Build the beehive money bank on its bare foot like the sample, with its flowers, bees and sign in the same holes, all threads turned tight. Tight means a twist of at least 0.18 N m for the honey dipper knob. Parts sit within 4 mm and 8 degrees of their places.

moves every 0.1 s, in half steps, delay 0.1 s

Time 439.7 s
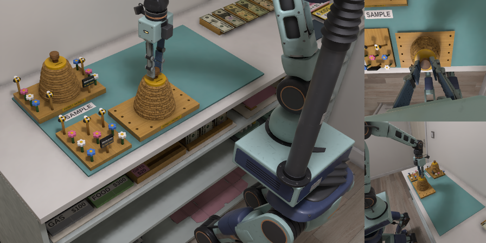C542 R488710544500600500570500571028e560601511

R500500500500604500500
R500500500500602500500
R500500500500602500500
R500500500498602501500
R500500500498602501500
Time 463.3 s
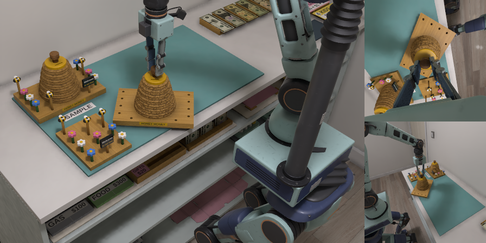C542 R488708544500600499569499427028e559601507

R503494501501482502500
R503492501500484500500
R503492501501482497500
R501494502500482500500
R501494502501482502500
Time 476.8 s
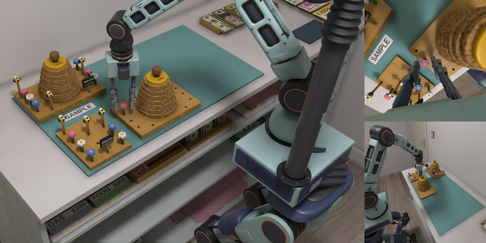C542 R464736532500600500598500521034e535617515

R493452494500496500500
R480446484500490500500
R465458469500480500503
R451476456499470498500
R442492450501466497500
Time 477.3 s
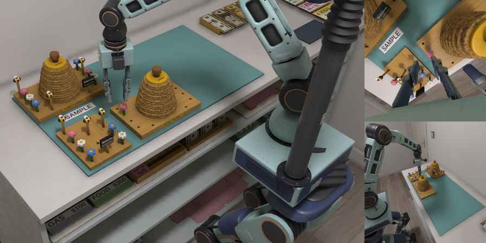C542 R457725526500600500594500534037e535616513

R436496446500462500500
R439494448500462500500
R442494450500466500500
R449496456501470502500
R462496466501476502500
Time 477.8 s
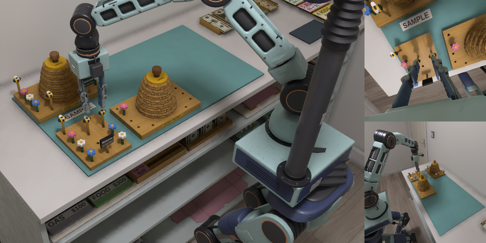C542 R441723512501600500577499563037e524625510

R477496481501486502500
hold
R497500499498500501500
hold
hold
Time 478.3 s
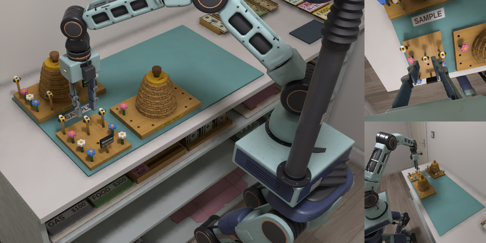C542 R438723510500600500574500568037e522626509

R502514499
R502528499
R500536500
R498534501
R500530500
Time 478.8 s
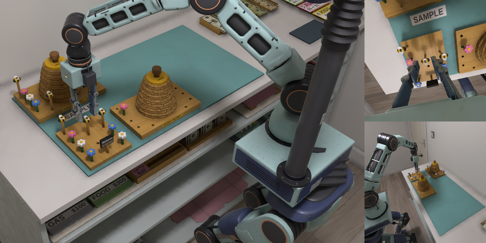C542 R438730510500600500574500568037e520628509

R500524500
R502514499
hold
hold
R498500501500500500477
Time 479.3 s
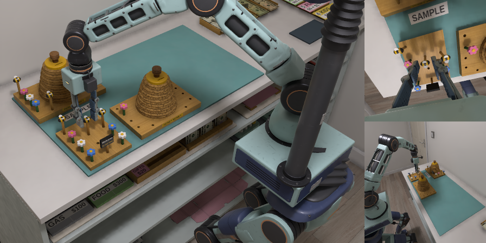C542 R439733510500600500574500568037e520629510

hold
R500500500
hold
hold
hold
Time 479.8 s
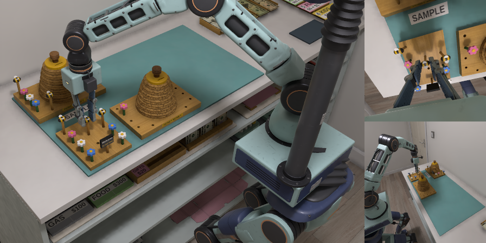C542 R438733510500600500574500568024e520630510

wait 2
R500484500
R500466500
R500446500
R501434502
R507418501
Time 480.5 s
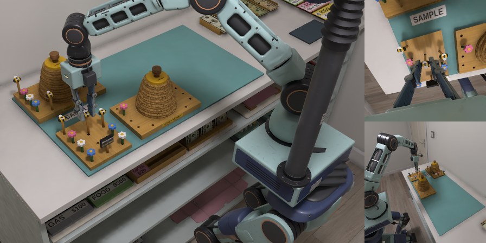C542 R438724510500600500574500568024e522626509

R517416504
R546440511
R575472518
R590498523
R590514523
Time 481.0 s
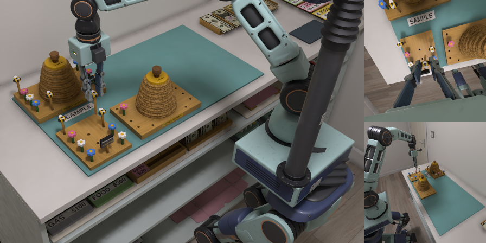C542 R451709513499600500574501568024e537613509

R592522522
R594522523
R593520524
R588522524499502498500
R578532521
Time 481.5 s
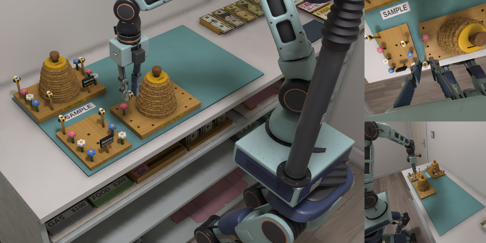C542 R476715520499600500574501568024e554603507

R565544516
R536546509
R510538504
R500522500
hold
